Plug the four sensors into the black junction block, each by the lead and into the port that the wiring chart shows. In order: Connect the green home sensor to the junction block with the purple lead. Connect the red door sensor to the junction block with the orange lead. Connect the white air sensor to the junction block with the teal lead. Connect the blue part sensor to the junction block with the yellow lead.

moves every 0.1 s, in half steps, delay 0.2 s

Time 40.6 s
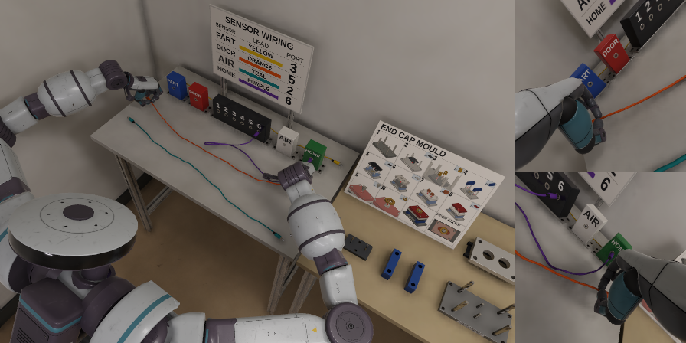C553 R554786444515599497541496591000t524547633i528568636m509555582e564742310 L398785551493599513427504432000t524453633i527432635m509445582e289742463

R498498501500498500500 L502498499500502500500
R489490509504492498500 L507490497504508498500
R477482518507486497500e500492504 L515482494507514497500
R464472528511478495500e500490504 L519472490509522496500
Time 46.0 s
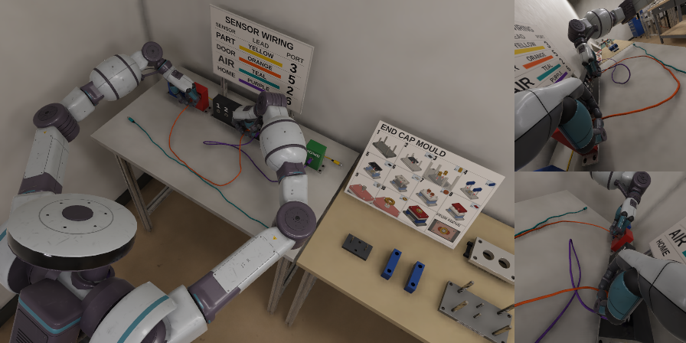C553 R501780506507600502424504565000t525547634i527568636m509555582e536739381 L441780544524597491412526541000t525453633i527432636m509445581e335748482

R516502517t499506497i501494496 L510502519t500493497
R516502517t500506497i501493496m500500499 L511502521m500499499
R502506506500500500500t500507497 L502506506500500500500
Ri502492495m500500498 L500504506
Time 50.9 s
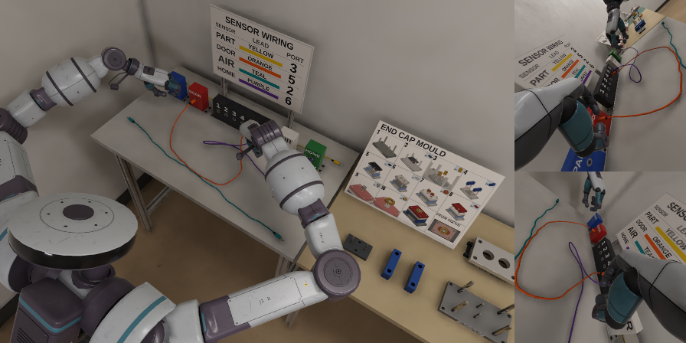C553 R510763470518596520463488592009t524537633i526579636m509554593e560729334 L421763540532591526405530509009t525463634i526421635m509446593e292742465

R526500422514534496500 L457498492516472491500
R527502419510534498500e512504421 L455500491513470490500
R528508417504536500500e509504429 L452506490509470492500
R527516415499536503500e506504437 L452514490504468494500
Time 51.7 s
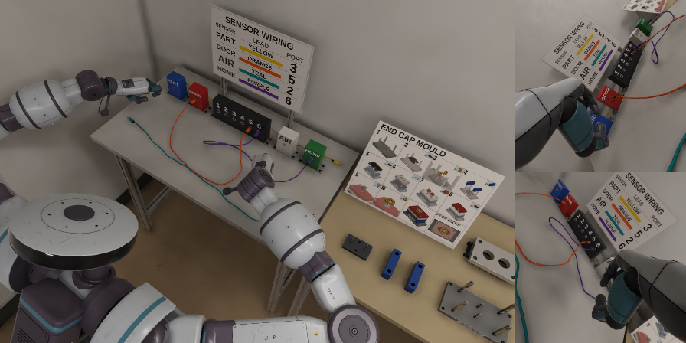C553 R521767436527595517512479597009t524537633i526579636m509554593e564731303 L401765537522585548412539472009t525463634i526421635m509446593e270740446

R528526418488536507500 L451528492491466499500
R528526418488536507500 L451526492491466499500
R529528416488536507500e496502454 L450526491491468499500
R528526418490536507500e494496455 L453524492490468498500
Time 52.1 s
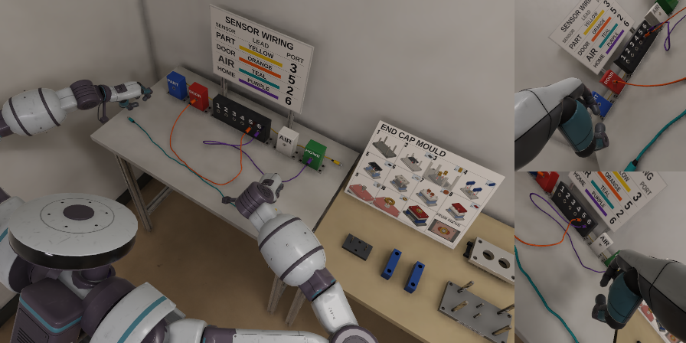C553 R526772418525597504537487592009t524537633i526579636m509554593e564733292 L391771535512588546422537450009t525463634i526421635m509446593e265740441

R524524424490532507500 L456524495491470499500
R521520437490528507500 L465520495491476499500
R518518451492522506500 L472518496494480501500
R513512469493516503500 L480512498496486502500
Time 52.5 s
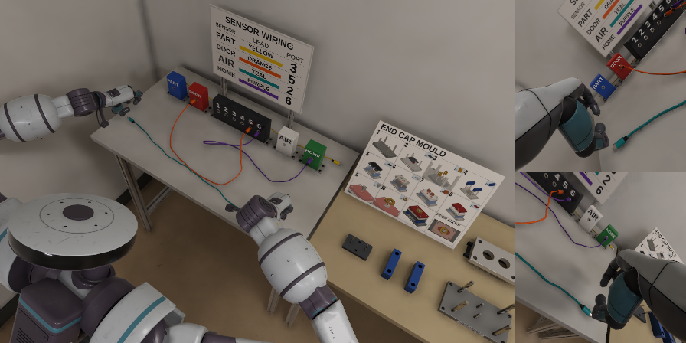C553 R531777401519598494558494581009t524537633i526579636m509554593e562734282 L381776534504591542435535433009t525463634i526421635m509446593e262739437

R506506484 L490506498
L497500499498498501500
hold
hold
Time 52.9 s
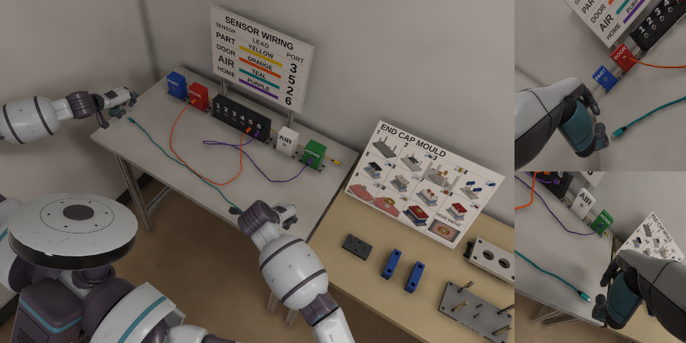C553 R533779397517598490563497577009t524537633i526579636m509554593e562734280 L378778533501591541439533428009t525463634i526421635m509446593e262739436

R497508503 L504508498494502502500
R493516505501502502500 L507518497489502505500
R491526510 L511528495482502508500
R490532513503504503500 L512532493478504509500
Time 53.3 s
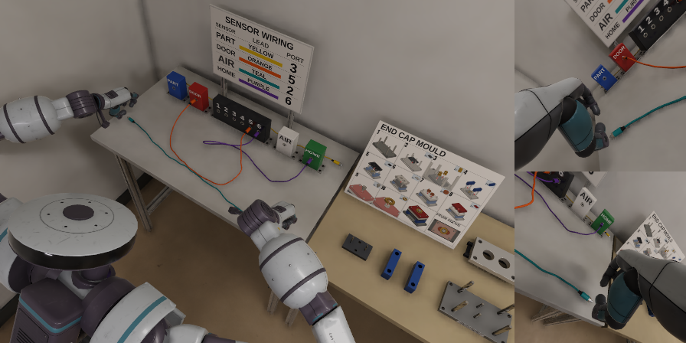C553 R532780398517598490564497577009t524537633i526579636m509554593e562735281 L379779533500593537438529427009t525463634i526421635m509446593e263739437

R487536514503504503500 L514534492474504511500
R486534513503504503500 L514536492474504511500
R488530512 L513532495478504509500
R491526510503502501500e502502510 L508526494483502507500
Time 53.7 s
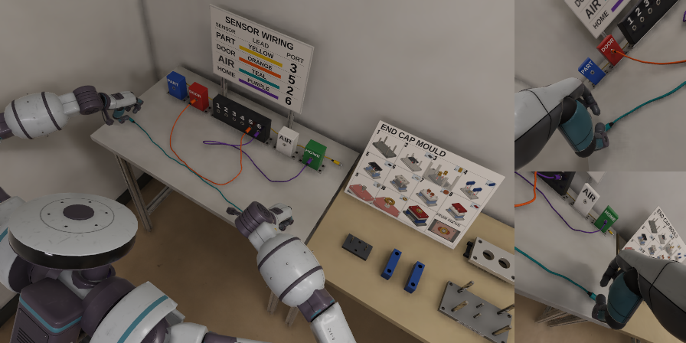C553 R530787400515599491566497575009t524537633i526579636m509554593e563738285 L382787530494598521435512425009t525463634i526421635m509446593e268741444

R493526505 L505524496489500505500
R496524502 L501524497496500502500
R497522499 L502522499
R500514500 L500514500
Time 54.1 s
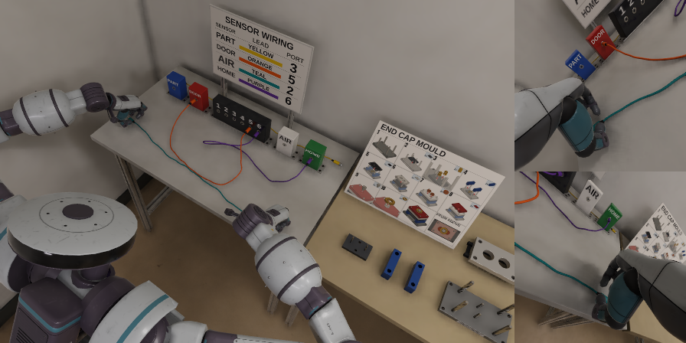C553 R528793402514599492567496575009t524537633i526579636m509554593e563739287 L383792529491599513434504425009t525463634i526421635m509446593e271741447

hold
L500504500
Lt499500500
hold
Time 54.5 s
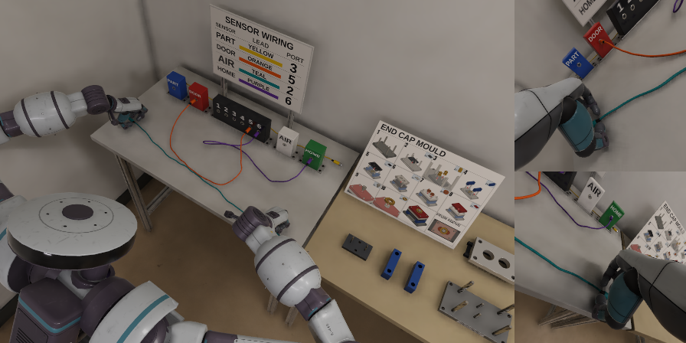C553 R528794402514599493566496575009t524537633i526579635m509554593e563739287 L383794529491599513434504425008t524462633i526421635m509446593e270741447

Rt500504500i500498500 Lt499498500i500501501
Rt500507500i500495500 Lt500495500i500504501
hold
Ri501495500 Li500505500
Rt500502500i501496501 Lt500498500i500505500
Rt500502500i501496501 Lt500498500i501504500
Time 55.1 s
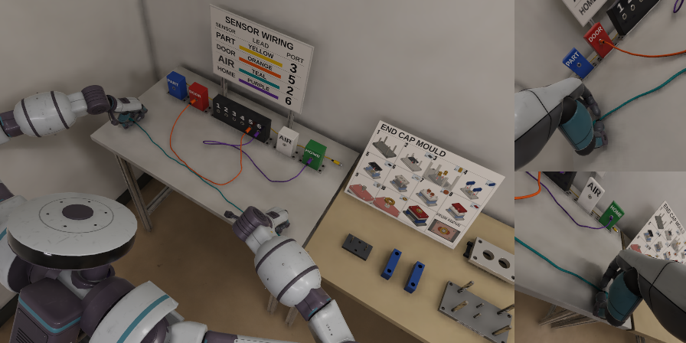C553 R528794402514599493566496575000t524544633i527574635m509554593e563740287 L383794529491599513434504425002t524458633i527425635m509446593e270741447

Rt500503500i500496501 Lt500497500i500504501
Rt500504500i500495500 Lt500497500i500504501
Rt500501500i500498500 Lt500496500i500504501
Rt500502499i500498499m500500499 Lt500496500i500504501
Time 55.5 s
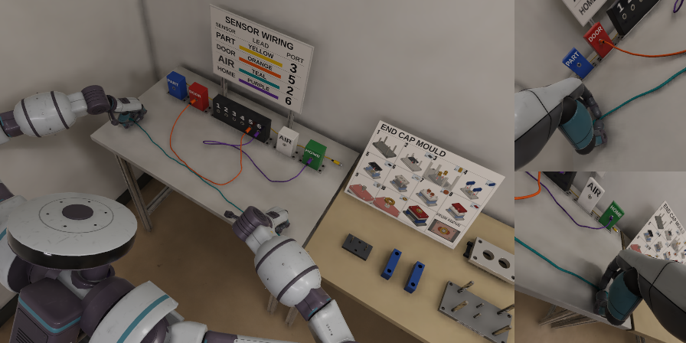C553 R528794402514599493566496575000t524546634i528569635m509554593e563739287 L383794529491599513434504425000t524455633i527430635m509446593e270741447

Rt501504497i501496498m500500497 Lt500498499i500502499m500500499
Rt501505497i501495498m500499496 Lt501495497i501505497m500500497
Rm500500496 Lt501492496i501507496m500501496
R500498500t501505498i501494498m500500496 L500498500m500500496
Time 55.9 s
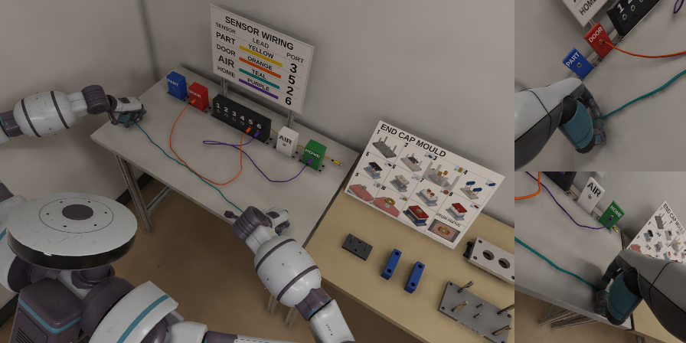C553 R528794402514599493567496575000t524547633i528568635m509554591e563739286 L383794529491599513434504425000t524454634i527432635m509446592e270741447

R500490500t501506497i501494497m500500496 L500490500t501493497m500500496
R498480501t501506498m500500496 L500480500t501496498i501505498m500500496
R496472502t500504499i500496498m500500496 L501472497t501497499i501504499m500500496
R497464503t500503499i500497499m500500496 L501462497t501498499i501503499m500500496
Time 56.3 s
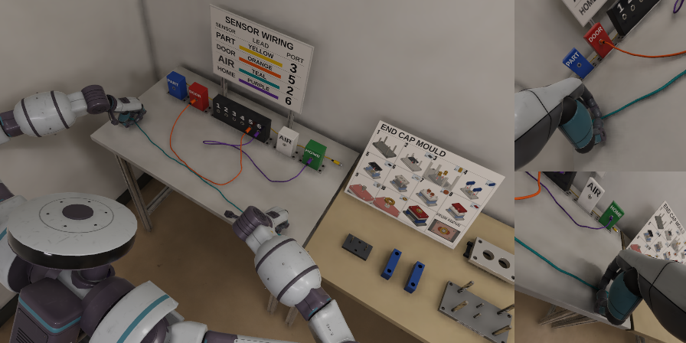C553 R528793402514599492566496575000t524547633i528568635m509554585e563739287 L383793529491599513434504425000t524453633i527432635m509446587e270741447

R497460503m500501498 L504460498m500499497
R498472501 L502472499i500504498
hold
hold
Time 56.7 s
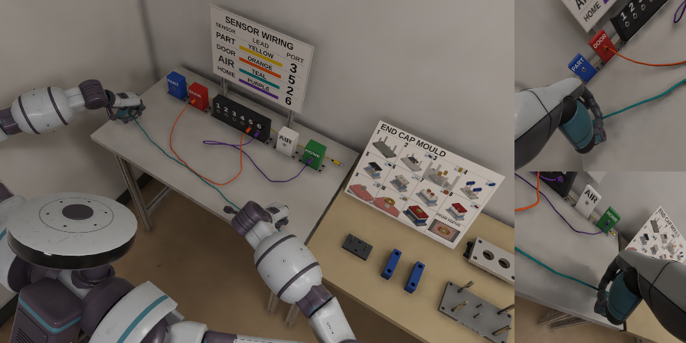C553 R527786402514599493566496575000t524547633i527568636m509555581e563737288 L383785529491599513434504425000t524453633i528432636m509446582e271741447

hold
R501492513502492499500 L514492498502506499500
R499484524506484498500 L530484494505514496500
R500476535509476496500e500492494 L544476492508522494500
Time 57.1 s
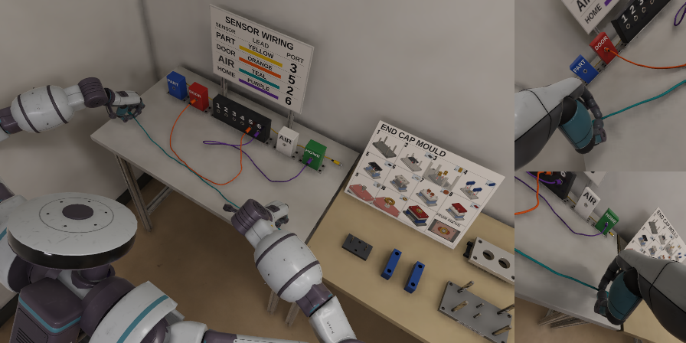C553 R527785402514599492566496575000t524547633i527568636m509555581e563737288 L383785529491599513434504425000t524453633i527433636m509445582e271741447

R500472541511470495500i501496498e498492490 L552472489510526493500e510502513
R501468548512466493500t501504498m500500499e498496490 L558466488510528493500e514496518
R501466549514464492500t501505498i501495497m500501498e498500490 L560462488512528493500t501496499
R501470548515464494500t501506498i501494497e498500486 L560468488512528493500t501495498i501504498m500499499
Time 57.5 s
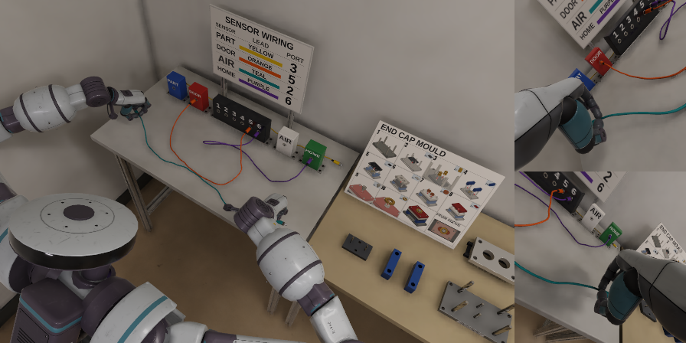C553 R528780410518598501551490585000t524547633i527568636m509555581e563735287 L393779527497598520423511437000t524453633i527433636m509445582e273741450

R501468549515466494500t501507497i501494496 L560468488512528493500i501505497m500499498
R501466549515466494500i501493496m500500499 L561466489512530493500t501494498i501506497m500499497
R501468549515464494500t501503499i501496498m500499500 L561466489510530493500t501493497
R501468549515464494500m500499503 L559468490509528492500i501507496
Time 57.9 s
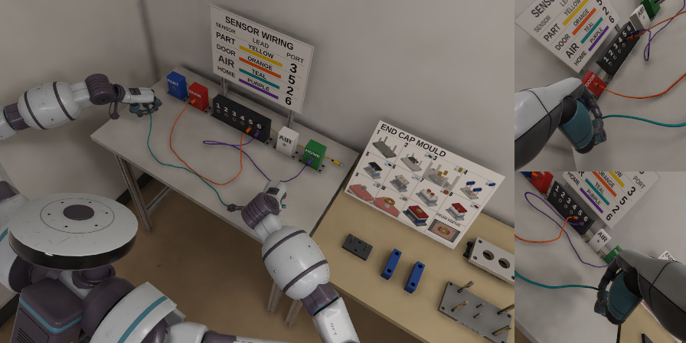C553 R528773421522596515528479594000t524548633i527568636m509556580e563735286 L406772525506596528412519456000t524453633i527433636m509444581e278741454

R503468549515464494500m500499504 L561468489511528491500t501496498i501505497
R501468549513464495500 L561470489510530493500i501504498m500501503
R502472551514464496500m500500503e501492506 L563474489508530494500m500501504
R504484555510464498500e502492519 L565486490502530495500
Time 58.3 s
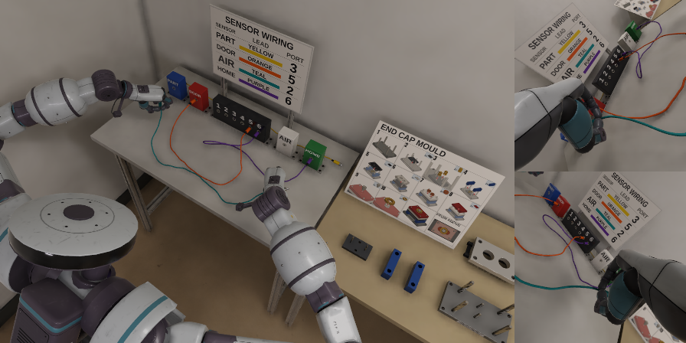C553 R528766432521593529502470595000t524547633i528568636m509555583e563735287 L419765523518593533406526477000t524453633i527433636m509444579e283742459

R504494555504462500500 L569496488498532496500m500500503
R503506558499462503500 L569506488494532501500
R503512559495462504500 L569512488492530501500e565506542
R503516558495462504500 L569516488490530502500e567506539
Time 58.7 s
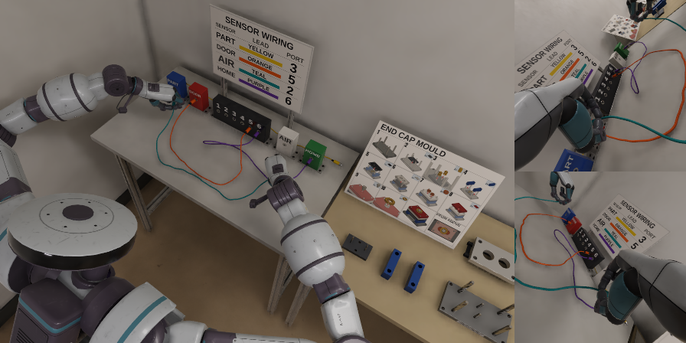C553 R528763443514592537477466591000t524547633i528568636m509555585e564734293 L433762520527592530404528498000t524453633i528433636m509445584e294743466

R501514558495462504500 L569516488490530502500
R501512558495464504500 L569514488490530502500
R501516558493464503500t501504498i501495497 L569518488490530502500
R502516560493462503500t501505498m500500499e493522590 L570516490490530502500
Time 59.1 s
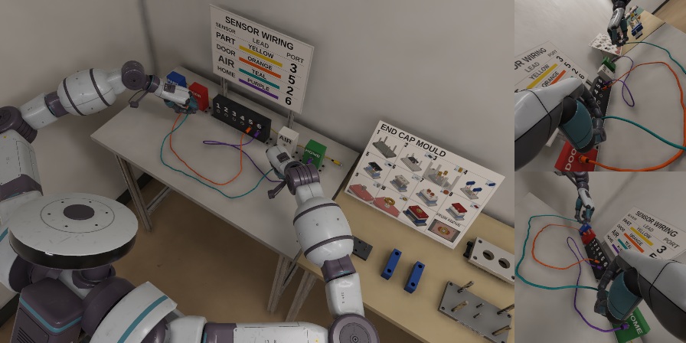C553 R528766455502593536454469583000t524547633i528568636m509555585e564736308 L448765517530594517405527518000t524453633i528433636m509445584e309745474

R500516561495462504500i501494497m500500498e488522599 L570518490491530504500
R502520562493464505500t501506497m500500497 L571520494489528505500
R504526561491466504500t501507497i501493496m500500497 L569530499487526505500
R511538556489476505500 L553542512487518505500e583516517
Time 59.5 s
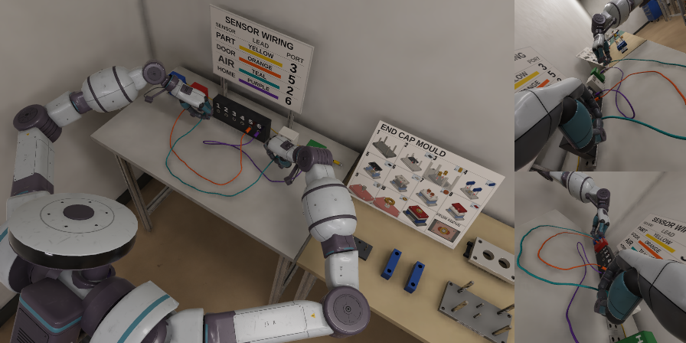C553 R528769468490595530434471570000t524548633i528568636m509555583e562742328 L462769514530595504411527536000t524453633i528433636m509445584e328749481

R517550549489488505500t500504499i500496498 L534550525490508507500e561510511
R517546534491496504500m500500501 L519540524492500508500
R514532522493500503500m500500503 L513528516
R508516509 L506514508499500503500
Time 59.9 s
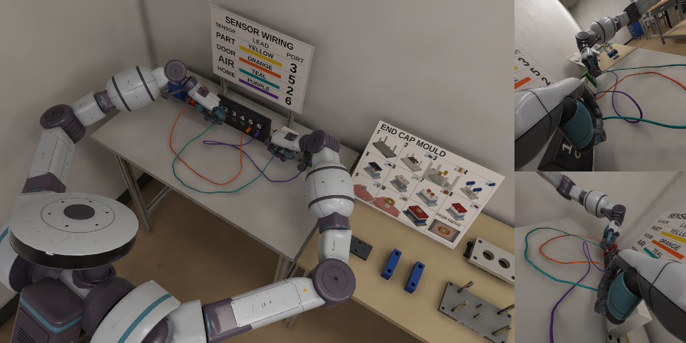C553 R530778478482596521426473561000t524548633i527568636m509555581e557747344 L472778517526596492414527543000t524453633i528433636m509445584e342752483

Rt501504498
R498500501499500498500 Lt501497499m500500499
Rm500500499 Lm500500498
hold
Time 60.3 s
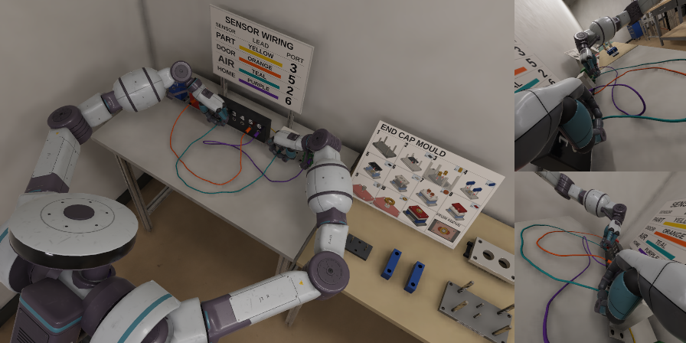C553 R532781480481596519426474562000t523548634i527568636m509555584e556748347 L473781519524597491413526543000t524453633i528433636m509445584e344753484

Rm500500498
L501500502502498499500
R501500502 L500498504504496498500
R502500504 L499498507504496498500
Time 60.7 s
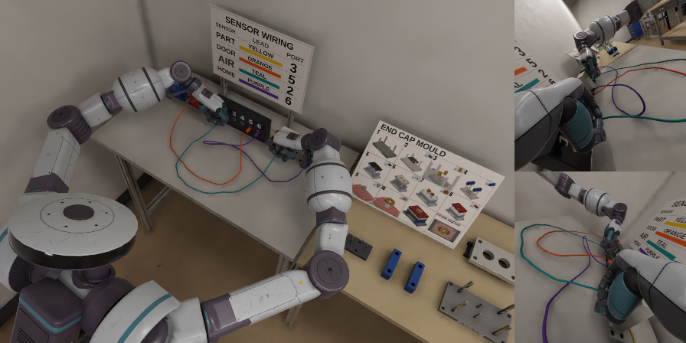C553 R532781480482597518426474562000t524548634i527568636m509555582e556747347 L473781519524597491413526543000t524453633i528433636m509445583e344753484

R502500506502500499500 L501500508506496498500
R505500507 L503502507505496496500
R506500508e498490510 L505502507503496497500
R506500508e497492512 L506500508
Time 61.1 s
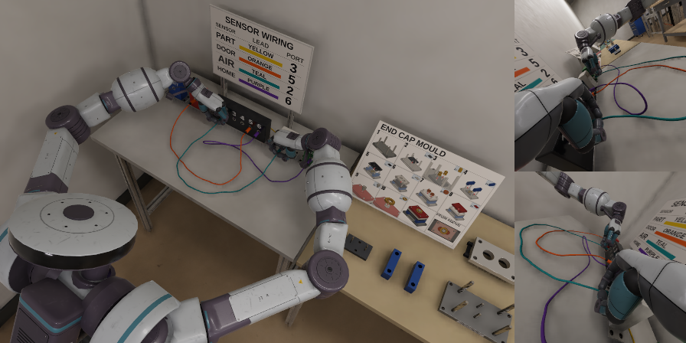C553 R532781481482597519426474562000t524548634i527568636m509555582e556748348 L473781520526596495412526541000t524453633i528433636m509445583e343753483

R507500510 L507498510
R507502510 L507498510
R507498510 L509498511t500496498m500500499
R507496512 L509498511
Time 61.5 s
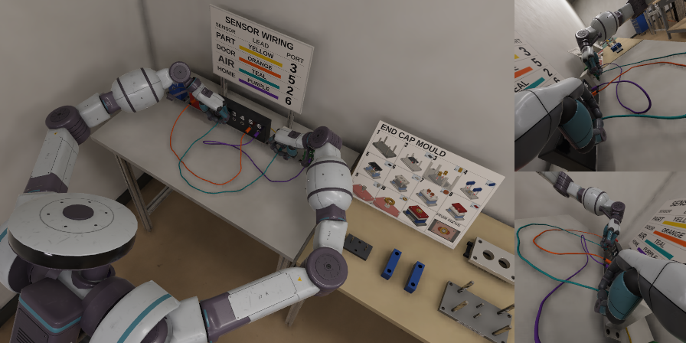C553 R533781483482597519426474562000t524548634i527568636m509555582e555747350 L474780522527596496412526540000t524453633i528432636m509445583e344753483

R509496511 L508498514m499500500
R510498513i501495497 L509498516t500495498i501505497m500500501
R513500514t500505498i501494497 L510502518
R515502515t499506497 L509504520t500494497i501506496m500500499
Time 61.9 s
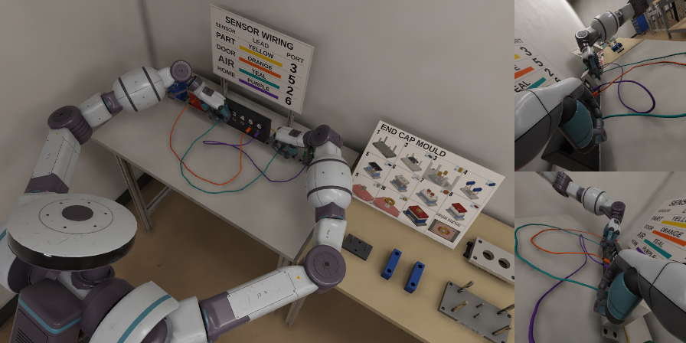C553 R534780484482597519426474562000t525547634i527568636m509555582e554747352 L475780523527596496412526540000t525453633i528432636m508445582e346753484

R516502517t499507497i501493496 L509504522i501507496
R516502517m500501499 L508502525t499493497m500500498
R503504503t499508496i501492495m500501498 L502506504500500500500
Lt499492497i500508496m500499498
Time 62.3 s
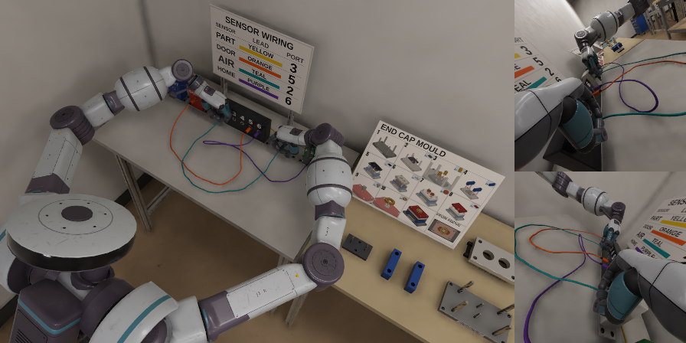C553 R535780485482597519425474561000t526547634i527568637m509555582e553747354 L476780524527596496412526541000t526453633i528433636m509445581e348753484

hold
hold
R506500504
hold
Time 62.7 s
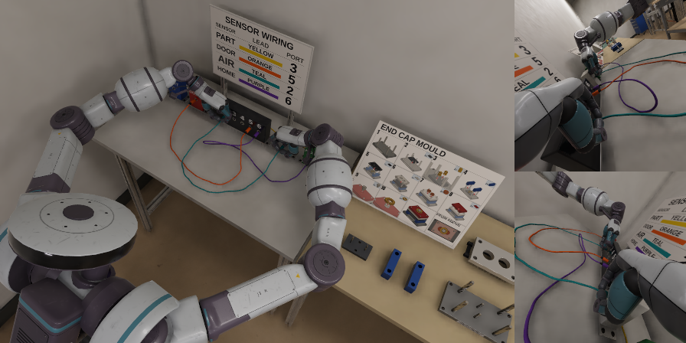C553 R535781485482597519426474562000t525547633i527568636m509556580e554747352 L476780523527596496412526541000t525453633i527433637m509444579e347753484

R505500502i502492495m500500499
R501498497 L498500501
R497498493 L496500495
R497498493
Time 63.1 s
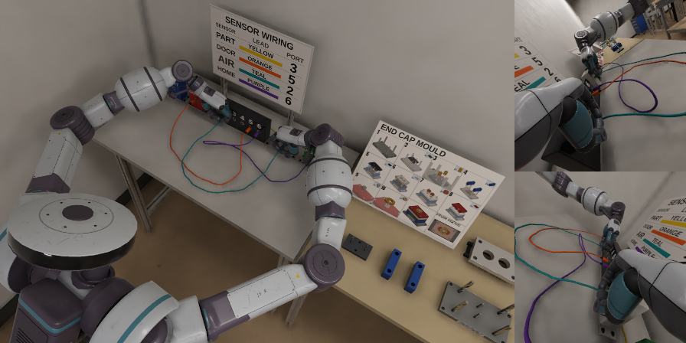C553 R535781485482597519426474562000t525547633i528568636m509556579e554747352 L476780523527596496412526541000t525453633i527432637m509444579e346753484

Lt501494497i502507496m500500499
L498498496t501496498i501505497
Lm500500501
R499498498 Lt501495498m500500501
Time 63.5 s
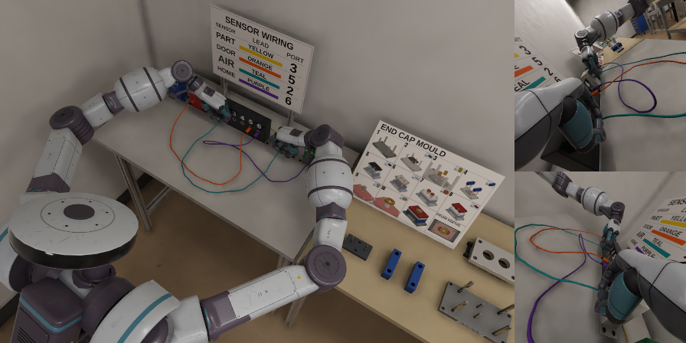C553 R535781484482597519426474562000t524548633i528568636m509556579e554747351 L476780523527596496412526540000t524453633i528432637m509444579e346753484

hold
Lm500500499
hold
Ri501492496
Rt501504498i500496497m500499502 Lt501498498i501502497m500501503
Rt501497499i499504498m500499508 Lt501504499i500495498m500500507
Rt501491501i499510499m499499509 Lt501509501i499490499m500501512
Rt501490502i499511500m499500508 Lt500510502i498490500m500501510
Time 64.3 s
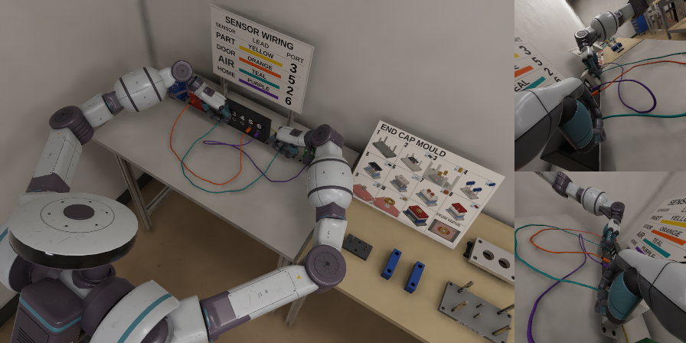C553 R535781484482597519426474562000t523548633i527568636m509555580e554747351 L475780523527596496412526540000t524453633i528432636m509445580e346753484

R500500500t500493501i499507501m500500507 Lt500506500
Rt500497499 Lm500500503
hold
hold
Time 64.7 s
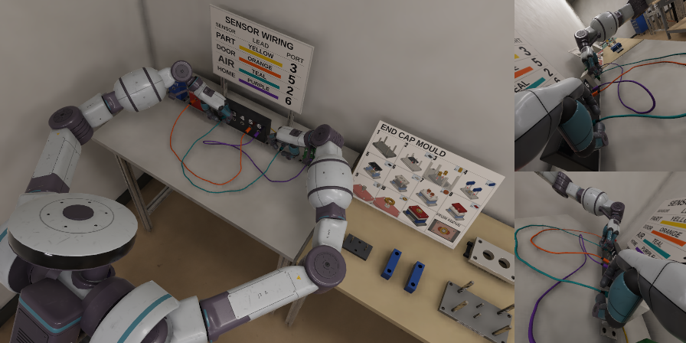C553 R535780484482597519426474562008t524538634i526579635m509554592e554747351 L475780522527596496412526540008t524462633i526421635m509446592e346753484

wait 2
R498496496 L497496497
R496490491 L495490493
R498476490 L494476496
R499462494 L493462499
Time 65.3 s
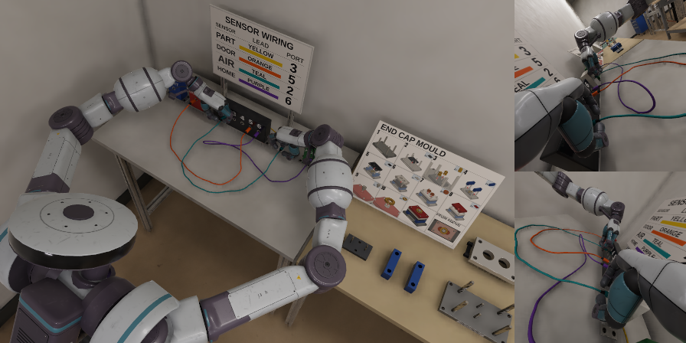C553 R534780484482597519426474562008t524538633i526579635m509554593e555747350 L475780522527596496412526540008t524462633i526421635m509446593e345753483

R498442490 L488444497500498500500
R497428484499504498500e508460483 L480430493500496500500e480466500
R512434477501518497500e516458461 L458434513503484501500e455464495
R531452476502530495500e521466441 L434450539505472502500e433470489
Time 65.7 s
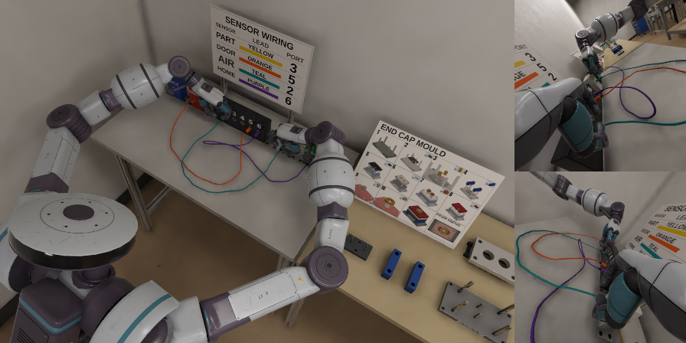C553 R534771482482597519426474562008t524538633i526579636m509554593e556742348 L473771522527596496412526540008t524462633i526421635m509446593e343749484

R544472477502538495500e522474434 L418472558505464502500e419478484
R548480480502540495500e518474436 L418480563505462502500e421478483
R549480482503540497500e516474441 L419482565507462501500
R549482482503538497500e513474443 L421480564507462501500
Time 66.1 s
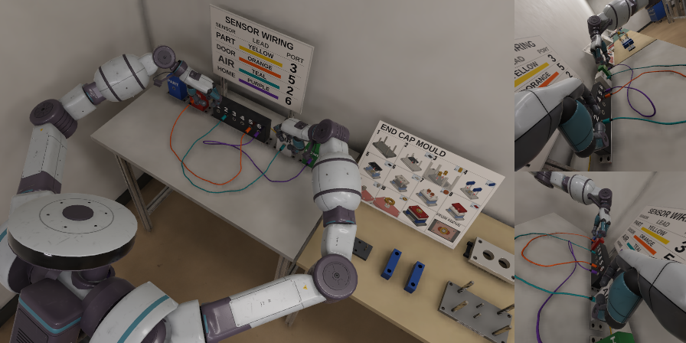C553 R541762477490597523440476577008t524538633i526579636m509554593e560735336 L459762530525597505405524522008t524462633i526421635m509446593e328743481

R548480480504538494500 L419480565507462501500
R546480480504538494500 L419480565507462501500
R547480482504540494500 L419480565507460501500
R547482482502540495500 L421482564508460503500e452482479
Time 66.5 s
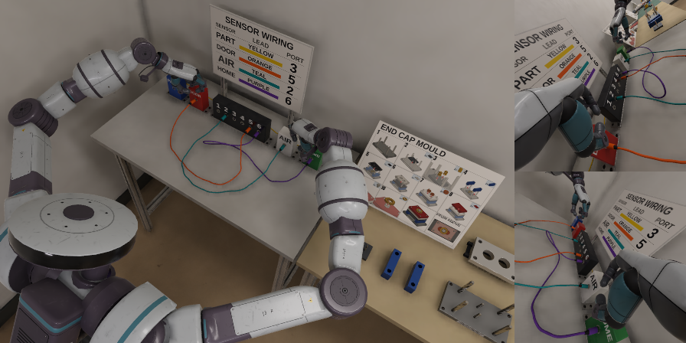C553 R551758473500597526463476590008t524538633i526579636m509554593e562730325 L443758544522596515403523496008t524462633i526421635m509446593e315740477

R547480482501538493500 L423482563508462503500e456482479
R549482482501538493500 L423480563508462503500e464486483
R548482486501540493500 L423482565508462503500e470488485
R553482491500540496500 L429480567506462504500e486486493
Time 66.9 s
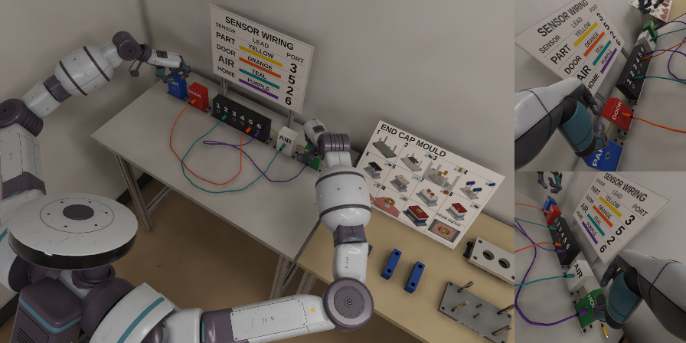C553 R561754469511596526488476596008t524538633i526579636m509554593e562724318 L426754558515596525407522470008t524462633i526421635m509446593e306737473

R559482505495538498500 L451482573500462504500e517486508
R568482521488536503500 L482484579492464508500e557476526
R574492540480532509500 L514492583483468511500e594470538
R579492553477528512500 L536492585477470512500
